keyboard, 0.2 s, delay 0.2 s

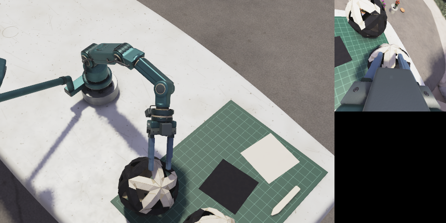R -24 1102 599, -5 67 -74, -91 -33 -24, 45. Camera 2027, 0 81 59, 100 0 0

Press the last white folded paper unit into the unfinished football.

> f1 w1 j1
